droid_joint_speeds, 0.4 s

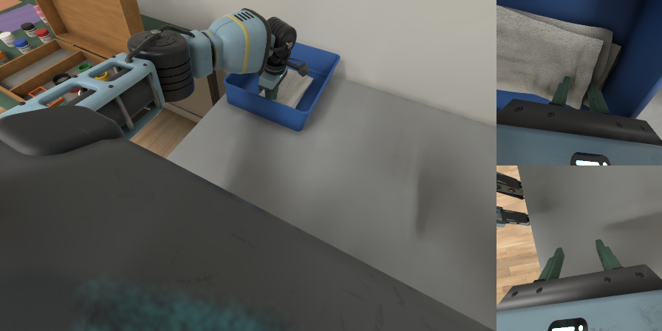R joints 117 89 -90 123 111 -77 -59, 369 -351 162, 1 42 -91, 100 1 1, 60. L joints 106 17 -90 42 -95 79 114, 676 217 33, 3 0 -100, -100 3 -3, 33. Torso joints 415. Base. Head 29 60. Camera 168 32 504, 44 24 -87, 48 -88 0

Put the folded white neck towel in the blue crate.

[0.00, 0.00, 0.00, 0.00, 0.00, 0.00, 0.00, 0.45, 0.00, -0.09, 0.01, -0.18, 0.01, 0.00, -0.09, 0.79, 0.000, 0.000, 0.000, 0.000, 0.00, 0.00]
